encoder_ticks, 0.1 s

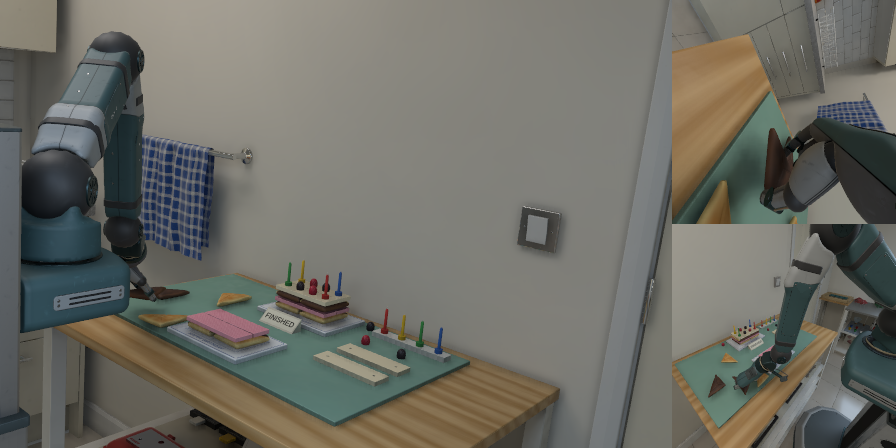R joints -41 47 124 -39 -47, 461 332 62, 54 -12 -83, 22 97 1, 34, tips 15 13 124, 15 81 126, 6 43 71. Torso joints 721. Base. Camera -469 -996 572, 76 63 -19, 65 -75 10
1579,2585,3453,1602,1510,34,15,13,124,15,81,126,6,43,71,721,0,0,2048

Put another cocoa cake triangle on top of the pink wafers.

1638,2553,3522,1568,1505,31,15,15,124,15,79,126,6,43,72,721,0,0,2048
